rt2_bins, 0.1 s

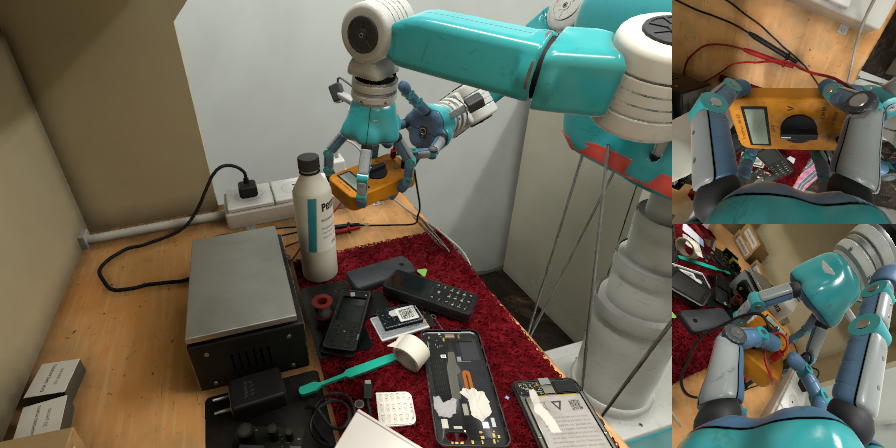R 524 -75 156, 88 47 -7, 47 -86 18, 13, tips 0 -13 112, 95 0 109, 0 13 111, -96 0 109. L 573 -51 122, 5 -13 -99, -46 -88 9, 93, tips 0 54 122, 53 0 123, 0 -52 123, -50 0 123. Camera 752 512 411, -18 -83 -52, -96 26 -7

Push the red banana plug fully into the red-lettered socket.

0 128 128 128 128 128 128 243 128 130 128 128 128 128 128 126 128 128 128 128 128 128 128 128 128 128 97 128 128 128 128 128 128 128 128 128 128 128 128
